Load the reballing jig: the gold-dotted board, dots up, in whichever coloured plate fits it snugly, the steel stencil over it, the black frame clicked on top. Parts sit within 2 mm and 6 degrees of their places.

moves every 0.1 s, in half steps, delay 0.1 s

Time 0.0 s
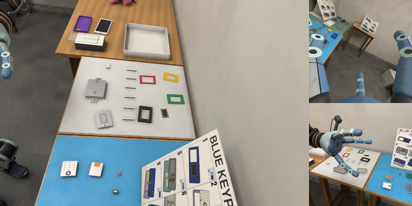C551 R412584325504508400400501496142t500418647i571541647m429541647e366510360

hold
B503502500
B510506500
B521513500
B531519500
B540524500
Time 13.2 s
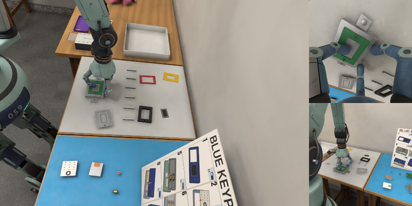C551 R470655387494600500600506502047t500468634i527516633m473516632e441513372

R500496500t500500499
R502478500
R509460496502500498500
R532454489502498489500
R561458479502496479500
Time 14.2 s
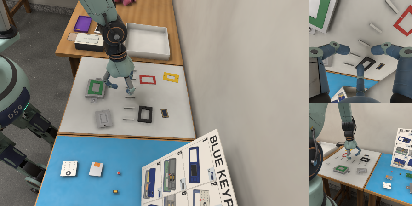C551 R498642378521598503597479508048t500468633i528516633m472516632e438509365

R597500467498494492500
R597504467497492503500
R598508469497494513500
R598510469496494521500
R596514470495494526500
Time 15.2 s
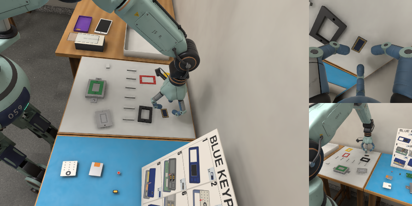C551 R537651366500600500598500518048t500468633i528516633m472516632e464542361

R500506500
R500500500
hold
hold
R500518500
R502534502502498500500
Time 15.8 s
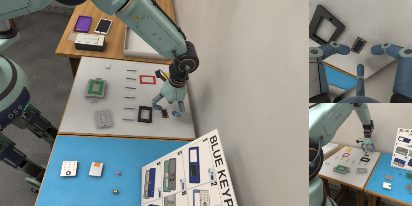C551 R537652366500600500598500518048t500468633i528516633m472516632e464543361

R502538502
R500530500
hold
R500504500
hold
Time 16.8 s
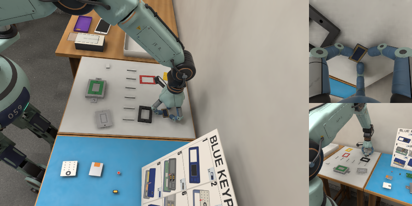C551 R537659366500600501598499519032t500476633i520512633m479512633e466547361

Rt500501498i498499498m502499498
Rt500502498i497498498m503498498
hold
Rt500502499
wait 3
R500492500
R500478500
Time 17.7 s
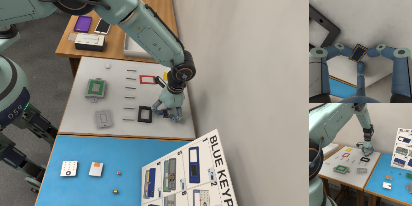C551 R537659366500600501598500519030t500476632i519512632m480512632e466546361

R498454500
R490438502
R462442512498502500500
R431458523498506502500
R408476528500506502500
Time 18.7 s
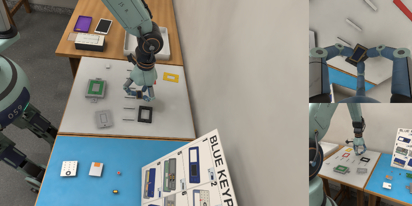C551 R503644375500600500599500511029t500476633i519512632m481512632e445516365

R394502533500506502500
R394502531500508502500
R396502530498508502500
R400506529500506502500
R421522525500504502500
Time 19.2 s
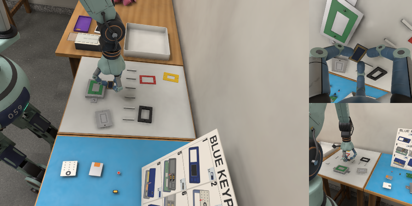C551 R475645384500600499600500504029t500476633i519512632m481512632e433506369

R448538515500504502500
R473540508
R493532504
R498518500
R500506500
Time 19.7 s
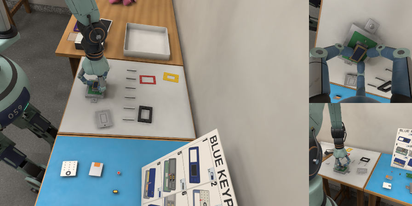C551 R465653387499600499600501502029t500476633i519512632m481512632e438510372

hold
hold
hold
R500504500
R502508500502500500500
hold
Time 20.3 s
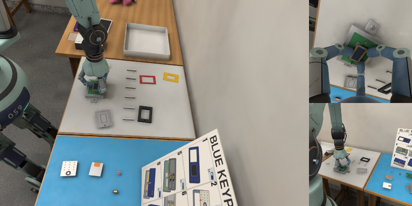C551 R465654387499600500600501502029t500476633i519512632m481512632e438511372

hold
R500500500
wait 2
Rt500501499i500499499m500499499
Rt500497500i503501500m496501500
Rt500494500i508503500m492503500
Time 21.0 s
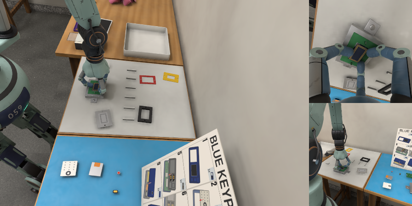C551 R465655387499600500600501502030t500475632i519512632m481512632e439511372

Rt500493501i509504501m491504501
Rt500495500
Rt500497500
hold
hold
R500480498500498498500t500497506i507504511m493504511
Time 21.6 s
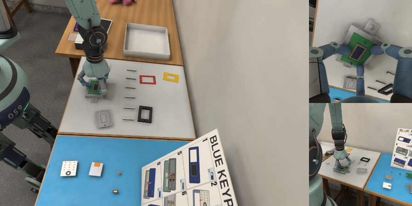C551 R465655387499600500600501502047t500468633i527516633m473516633e439511372

R504460491t500491512
R516454468500492500500t500490511i507504509m493504509
R529458443500486502500i504503504m496503504
R537472423498482502500t500497502
R541484414498480500500t500498501
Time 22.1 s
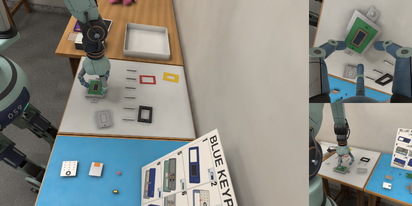C551 R469645378500600501600500510067t500458645i536521644m464521644e432505364

R543490413500480500500t500499500
R541492416500480500500
R536500427498482500500
R527508443498486498500
R515516466498492498500
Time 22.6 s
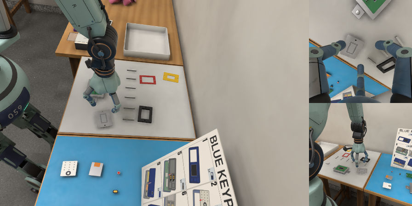C551 R480643357499600501596500527070t500457645i537522645m463522645e435507355

R507520484498496500500
R503514495
hold
hold
hold
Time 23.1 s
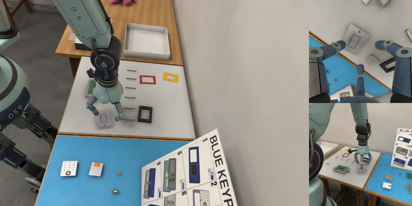C551 R481646353500600500595500530070t500457645i537522645m463522645e437509354

hold
Rt500486501i492495502m508495502
Rt500483501
hold
Ri497498500
hold
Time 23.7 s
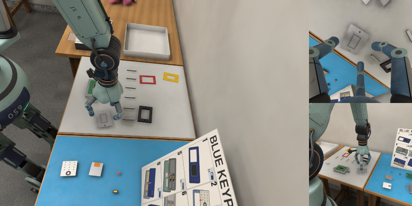C551 R481646353500600500595500530069t500440646i529517647m471517647e437509354

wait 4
R500512500t500499500
R500524500
R502530500
R502528500
R500522500
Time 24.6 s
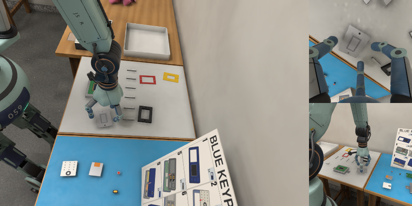C551 R481651353499600500595501530069t500440646i529517647m471517647e441513354

R500516500500500498500
R500508500
hold
R500500500
hold
Rt500507501i498499501m502499501
hold
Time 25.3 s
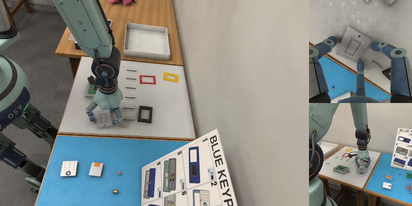C551 R481654353500600500595500530069t500440646i529517647m471517647e443514354

Rt500507501
Rt500507500i498499501m502499500
Rt500507500i498499500m503498500
Rt500507500i498498500
Rt500507500i497498500m503498500
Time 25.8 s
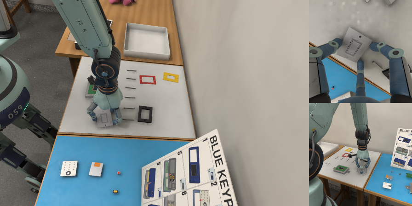C551 R481654353500600500595500530057t500451647i527516648m474515648e443514354

Rt500507499m503498500
Rt500507499
Ri497498499m503498499
Rt500501500
Rt500498501m501499500
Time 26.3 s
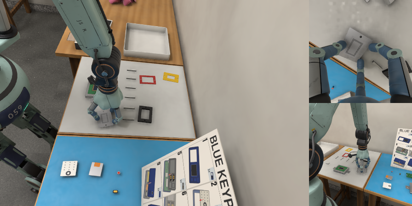C551 R482654353500600500595500530047t500458647i523514647m478513647e443514354

Ri500499500m499500500
R500500500i501500501m498501501
R500492500
R500480500
R498462500
R495450507500502500500
R487452533500508500500
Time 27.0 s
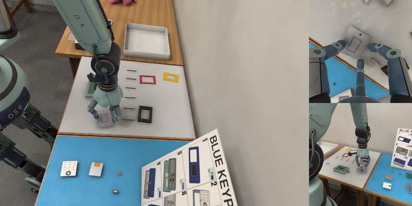C551 R481648353500600500595500530050t500457648i524514648m476514648e437509354

R477464564500516500500
R466480583500520500500
R464492589500520502500
R464500591500520502500
R465506587500520500500
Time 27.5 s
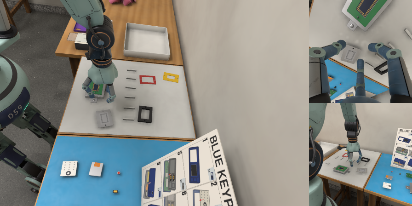C551 R474641372500600499599500515050t500457648i524514648m476514648e430504364

R470516572502516500500
R478524552502512500500
R488528529502508502500
R496526511
R498516502
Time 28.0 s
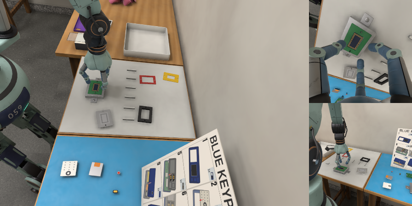C551 R468647387500600499600500503050t500457648i524514648m476514648e434507370

hold
hold
hold
hold
R503482495500498498500
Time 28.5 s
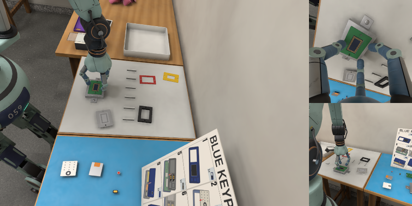C551 R467648387500600500600500503050t500457648i524514648m476514648e434507371

R507466484499496494500
R516466458501490485500
R526474431502484479500
R534484417500482482500
R537494414498480488500
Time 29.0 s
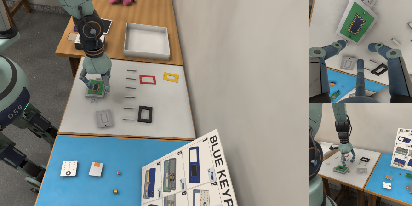C551 R473641374512599501598488513050t500457648i524514648m476514648e427502363

R537502414497480503500
R536508419497482515500
R531516434496484519500
R522522450495488517500
R512524471498494511500
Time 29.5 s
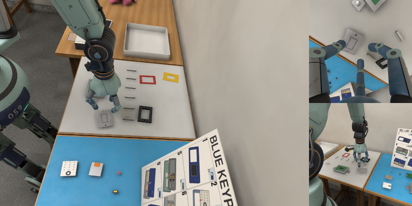C551 R481644355502600501596498529050t500457648i524514648m476514648e435507355

R506522489499498504500
R502514498
hold
hold
hold
Rt500483499i505503498m495503498
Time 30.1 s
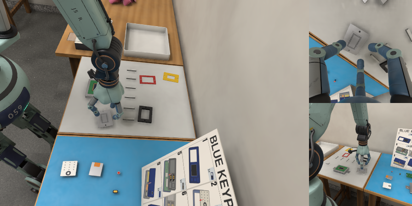C551 R482647353500600500595500530050t500457648i524514648m476514648e438510354

hold
Rt500486499i505503499m495503499
hold
hold
hold
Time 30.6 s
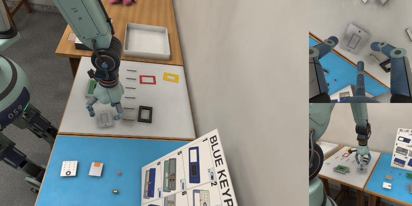C551 R482647353500600500595500530069t500440647i529517647m471517647e438510354

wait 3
R500518500t500499500
R500534500
R500536502
R500528500
R500514500
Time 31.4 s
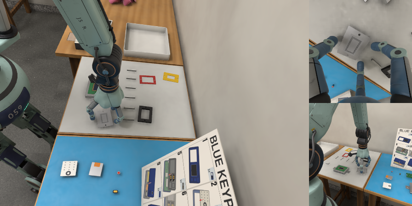C551 R482654353500600500595500530069t500439647i529517647m471517647e443514354

R500504500
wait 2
Rt500507501i498499501m502499501
hold
Rt500507501
Rt500507500i498499500m502499500
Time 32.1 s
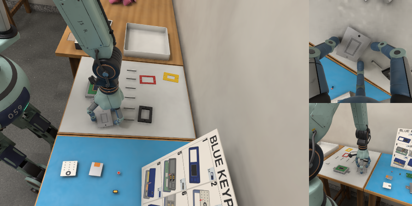C551 R482654353500600500595500530064t500445648i528516648m472516648e443514354

Rt500507500i497499500m502499500
Rt500507500m502499500
Rt500507499i497499500m502499500
Rt500507499i498498500m503498500
Rt500507499
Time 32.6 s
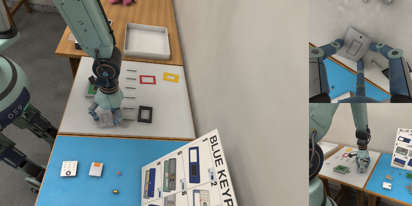C551 R482654353500600500595500530054t500454647i525515648m474515648e443514354

Rt500507499i498497500
Rt500507499i498497500m502498500
Rt500506499m502498500
R500500500i499497500
R500492500m500498500
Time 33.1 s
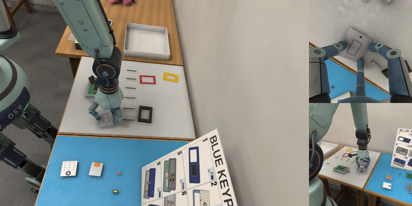C551 R482654353500600500595500530047t500460646i524514648m477514648e443514354

R500480500t500505500i501498500
R498462500
R495450507
R487452533500508500500
R474464563500516500500
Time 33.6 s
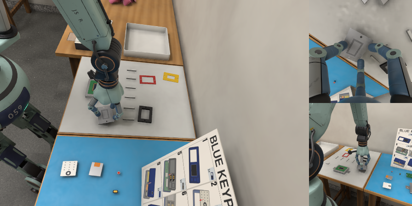C551 R481645355500600500596500529047t500460647i524514648m477514648e435508356

R466478583500520500500
R462492590500520500500
R460500590500522502500
R463506586500522502500
R470516570502516500500
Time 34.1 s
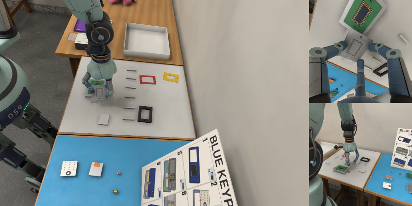C551 R472642377500600499599500510047t500460647i524514648m477514648e430504366

R478524552502512500500
R486528530
R494526511
R498514502
R500506500
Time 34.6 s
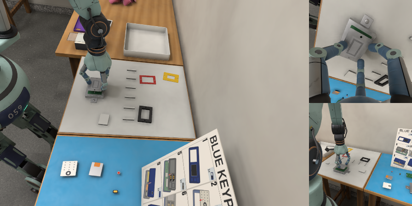C551 R467648387500600499600500503047t500460647i524514648m477514648e434507371

hold
hold
hold
R500504500500502498500
R500508500
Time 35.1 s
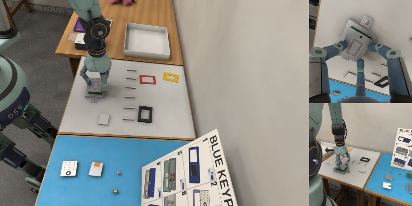C551 R467648387501600500600499502047t500460647i524514648m477514648e434507371

R500512500
R500514500
R500510500
R500504500
Ri501499500
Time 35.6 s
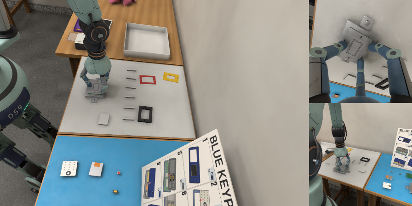C551 R467651387501600500600499502047t500460647i524514648m477514648e436509371

hold
Rt500494500i502501500m498501500
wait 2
Rt500494500
Rt500494500i502501500m498502500
Rt500494500
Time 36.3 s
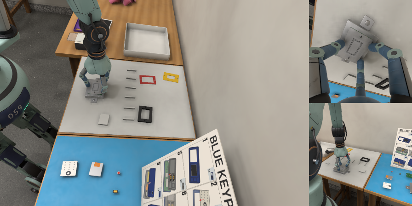C551 R467651387501600500600499502053t500453647i524514648m475515648e436509371

Rt500494500i502502500m498502500
Rt500494500i503502500m497501500
Rt500494500
Rt500494500i502501500
Rt500495499i502501499m498501499
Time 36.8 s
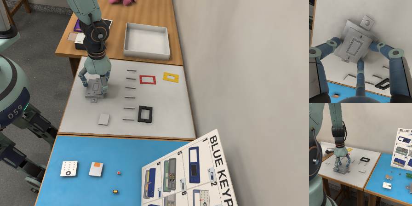C551 R467651387501600500600499502065t500443647i528516648m472517648e436509371

hold
hold
R502480498t500501500m500500499
R509460496502502498500t500501500
R531456483501502494500
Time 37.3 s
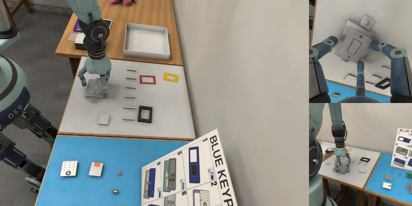C551 R468648386501600500600499502069t500440646i529517647m471517647e433506370

R557464470501502487500
R578476461501502485500
R585488459501502485500
R589494457501502487500
R589496457502504491500
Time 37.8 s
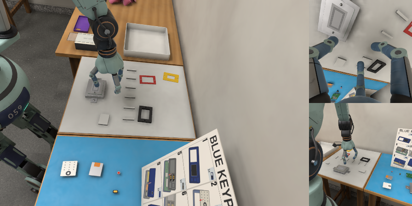C551 R486641378512599501599488500069t500440646i529517647m471517646e434506364

R589500457500504498500
R589504457499502504500
R589506457498502511500
R585508459497504515500
R573512466497502515500
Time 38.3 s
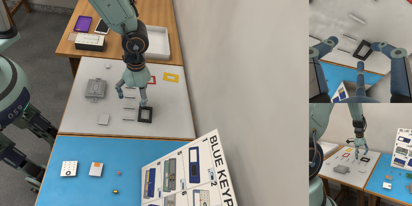C551 R510641366508600501600492497069t500440646i529517647m471517646e447518360

R556518474499502513500
R533522483
R513522493498500502500
R504514499
hold
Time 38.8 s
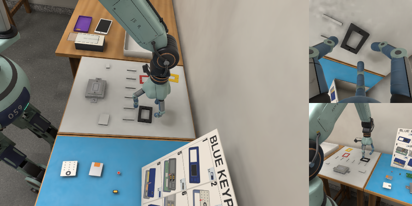C551 R520646361499600500600501496069t500440646i529517647m471517646e455527358

hold
hold
R500512500
R500526498500502500500
R500532498
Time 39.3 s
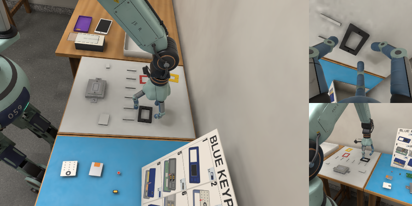C551 R520649361500600500600500495069t500440646i529517647m471517646e456529358

R500530500
R500524500
R500518500
hold
R500502500
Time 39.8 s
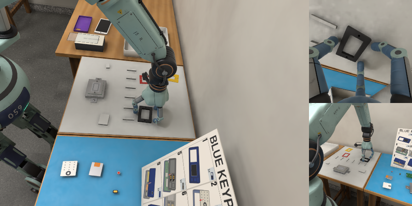C551 R521655361500600500600500495069t500440646i529517647m471517646e458532358

hold
hold
Rt500515500i495497501m504497501
Rt500516500
Rt500515500m505497501
Rt500513500i494496500m506496500
